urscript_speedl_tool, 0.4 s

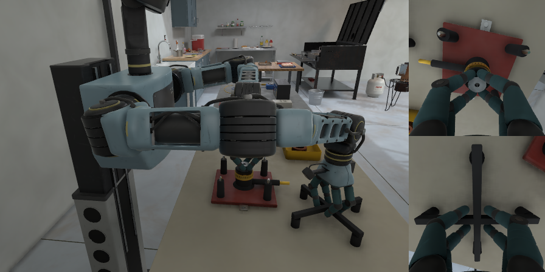R 314 434 564, 0 100 0, -30 0 95, 24, tips 19 -20 131, 19 20 131, -19 20 131, -19 -19 131. L 115 388 715, 0 100 1, -100 0 -5, 1, tips 20 8 129, 19 -10 129, -19 -7 129, -19 10 130. Base. Camera 474, -1 38 93, 100 2 0

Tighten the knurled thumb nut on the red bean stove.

speedl(in_tool([0.000, 0.000, 0.000, 0.00, 0.00, 0.00]), a=5) # right
rq_move(200) # right
set_thumb([0.000, 0.000, 0.000]) # right
set_index([0.000, 0.000, 0.000]) # right
set_middle([0.000, 0.000, 0.000]) # right
set_ring([0.000, 0.000, 0.000]) # right
speedl(in_tool([-0.001, 0.000, 0.000, 0.01, 0.00, 1.86]), a=5) # left
rq_move(255) # left
set_thumb([0.001, 0.000, 0.000]) # left
set_index([0.000, 0.000, 0.003]) # left
set_middle([0.000, 0.000, -0.001]) # left
set_ring([0.000, -0.001, 0.000]) # left
set_base([0.000, 0.000, 0.000])
